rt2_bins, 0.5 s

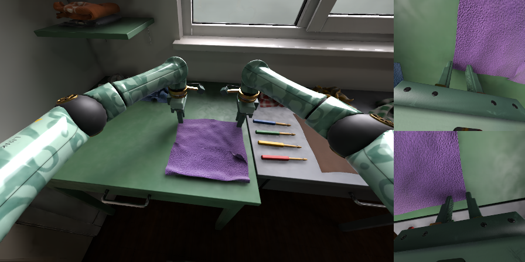R 670 -137 783, 1 0 -100, 100 -1 1, 29. L 672 113 784, 1 -1 -100, -100 0 -1, 29. Base. Head 5 48. Camera 226 7 1198, 67 6 -74, 9 -100 0

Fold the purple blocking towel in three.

0 128 128 125 128 128 128 188 128 128 125 128 128 128 188 128 128 128 128 128
